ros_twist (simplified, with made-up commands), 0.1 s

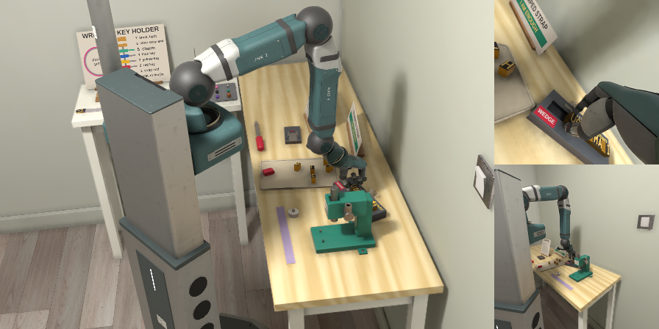R 493 -167 44, 0 -5 -100, 94 -33 1, 8, tips 16 30 125, 15 63 126, 7 43 69. Base. Camera -763 -1200 1275, 52 64 -57, 74 -67 -7

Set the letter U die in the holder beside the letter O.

twist: {linear: {x: 0.000, y: 0.000, z: 0.000}, angular: {x: 0.00, y: 0.00, z: 0.00}}
gripper: {position: 0.010}
thumb: {thumb_x: 0.001, thumb_y: -0.031, thumb_z: 0.001}
index: {index_x: -0.001, index_y: 0.033, index_z: 0.001}
middle: {middle_x: 0.000, middle_y: 0.000, middle_z: 0.000}
cmd_vel: {linear: {x: 0.000, y: 0.000}, angular: {z: 0.00}}
